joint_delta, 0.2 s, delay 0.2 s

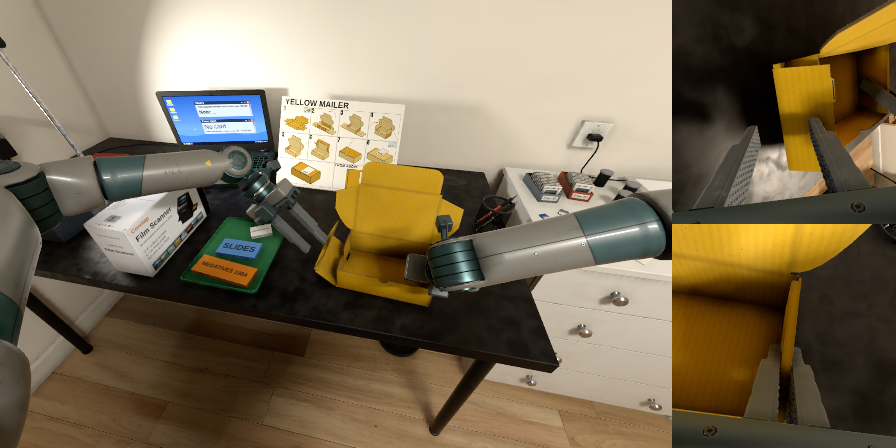R joints 97 27 -117 125 -134 78 -68, 606 -109 26, 58 -4 -81, -5 -100 2, 9. L joints 87 51 -98 93 -54 57 -156, 624 179 70, -4 -67 -74, -4 -74 67, 54. Torso joints 564. Base. Head 12 40. Camera 136 18 559, 75 16 -64, 21 -98 0

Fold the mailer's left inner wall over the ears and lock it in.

R494493495491500498496492 L498487496507492485516500 E500500
